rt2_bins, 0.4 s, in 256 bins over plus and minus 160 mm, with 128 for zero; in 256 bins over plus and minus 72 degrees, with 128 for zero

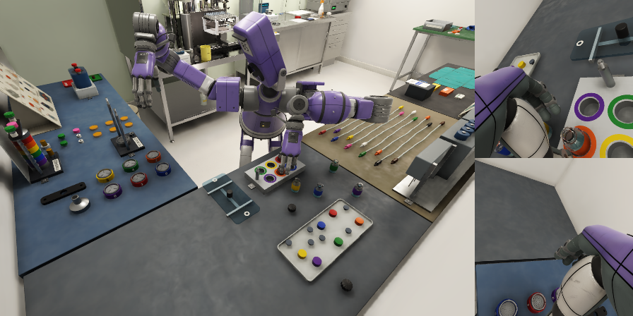R 402 -418 307, 0 0 -100, 100 0 0, 96, tips 15 -12 123, 21 106 124, 4 106 125, -13 107 122. L 463 51 73, 0 0 -100, -99 12 0, 47, tips 15 -16 124, 24 -78 125, 7 -78 125, -10 -41 61. Base. Camera 1146 -97 672, -77 -3 -64, -5 100 1

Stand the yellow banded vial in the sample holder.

0 128 128 128 128 128 128 0 128 128 128 128 128 128 128 128 128 128 128 128 163 162 141 128 128 128 123 128 128 128 128 128 128 128 128 128 128 129 131 128 128 128
